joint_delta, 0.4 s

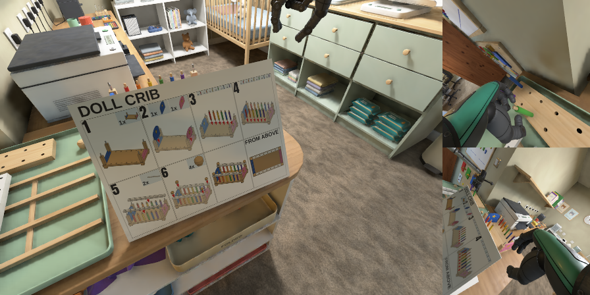R joints 111 22 -78 51 125 -69 -46, 656 -24 324, 8 29 -95, 26 92 30, 34, tips 15 22 124, 24 71 125, 6 71 125, -10 40 66, -21 39 60. L joints -10 97 8 67 64 -80 93, 381 762 104, 0 0 -100, 31 -95 0, 16, tips 17 -25 106, 17 -69 108, 6 -44 74, -10 -41 66, -21 -39 60. Torso joints 190. Base. Head 11 34. Camera 170 18 457, 69 16 -71, 19 -98 -4

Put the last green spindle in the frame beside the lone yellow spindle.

R500500500500500500500499t500500500i500500500r500499500l500500500 L475502502500508518513501t500501501i500500500m500500499r500500500l501500500
